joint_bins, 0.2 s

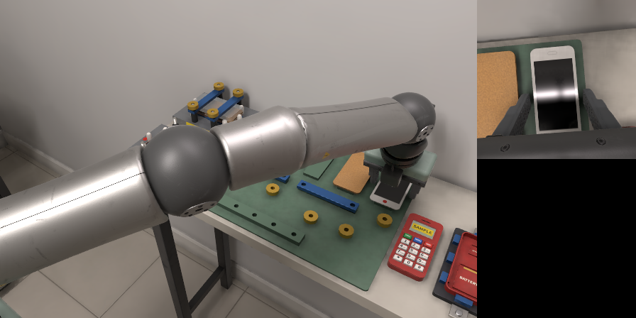R joints 44 71 32 40 -21 56 -28, 720 -398 873, 36 0 -93, 0 -100 0, 67. Torso joints 500. Base. Camera 98 -479 1439, 60 45 -66, 57 -82 -4

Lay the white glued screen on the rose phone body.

128 129 128 127 128 128 128 156 128 128 128 128
